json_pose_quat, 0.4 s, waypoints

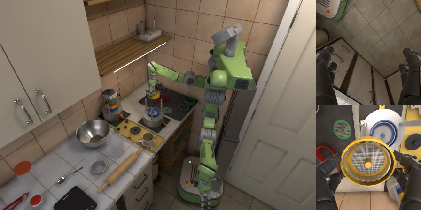R 545 -90 265, 0 -1 -100, 35 93 -1, 91, tips 19 -55 147, 18 53 147, -18 53 147, -18 -54 147. L 77 638 183, 0 0 -100, -45 89 0, 126, tips 18 74 147, 18 -74 147, -18 -74 147, -18 74 147. Base. Camera 173 1183 1221, 20 -75 -63, -97 -25 0
{"right": {"position": [0.545, -0.090, 0.265], "rotation": [0.000, 0.180, 0.984, -0.003], "gripper": 0.091, "thumb": [0.019, -0.055, 0.147], "index": [0.018, 0.053, 0.147], "middle": [-0.018, 0.053, 0.147], "ring": [-0.018, -0.054, 0.147]}, "left": {"position": [0.077, 0.638, 0.183], "rotation": [0.001, 0.234, -0.972, 0.000], "gripper": 0.126, "thumb": [0.018, 0.074, 0.147], "index": [0.018, -0.074, 0.147], "middle": [-0.018, -0.074, 0.147], "ring": [-0.018, 0.074, 0.147]}, "base": [0.000, 0.000, 0.000]}

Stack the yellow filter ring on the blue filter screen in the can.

{"right": {"position": [0.530, -0.023, 0.273], "rotation": [-0.002, 0.184, 0.983, -0.002], "gripper": 0.077, "thumb": [0.018, -0.034, 0.147], "index": [0.020, 0.019, 0.144], "middle": [-0.016, 0.019, 0.144], "ring": [-0.016, -0.018, 0.144]}, "left": {"position": [0.078, 0.638, 0.183], "rotation": [0.001, 0.234, -0.972, 0.001]}}
